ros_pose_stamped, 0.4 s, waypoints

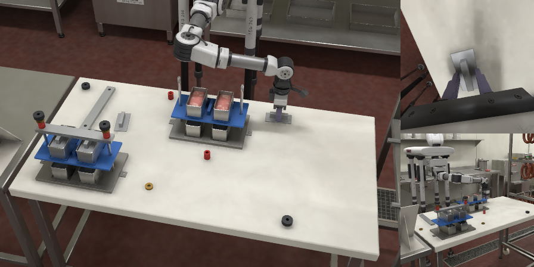R 579 339 821, 0 0 -100, 100 5 0, 36. Base. Camera 2085 381 2140, -70 -17 -69, -22 98 -1
pose: {position: {x: 0.5793, y: 0.3392, z: 0.8207}, orientation: {x: -0.689, y: -0.725, z: -0.001, w: 0.000}}
gripper: {position: 0.0358}
base: {forward: 0.0000, left: 0.0000, turn_left: 0.000}

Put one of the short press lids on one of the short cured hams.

gripper: {position: 0.0000}
base: {forward: 0.0000, left: 0.0001, turn_left: 0.000}
